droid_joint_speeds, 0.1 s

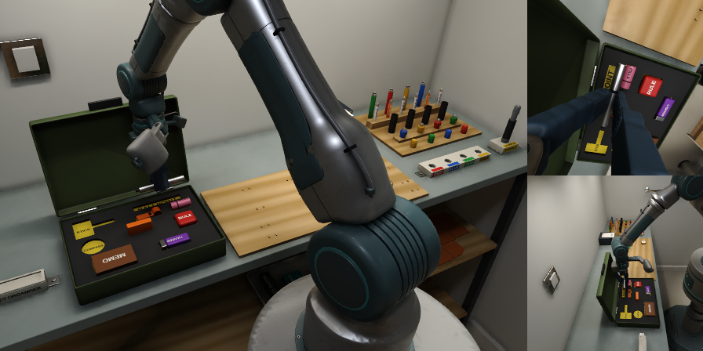R joints -15 39 97 0 47 -76, 571 144 966, -7 -2 -100, -100 -2 7, 9. Torso joints 244. Base. Camera -265 309 1572, 73 -37 -57, -44 -90 2

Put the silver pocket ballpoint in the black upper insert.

[-0.01, 0.10, 0.00, 0.00, -0.10, 0.01, 0.91, 0.000, 0.000, 0.000, 0.00]
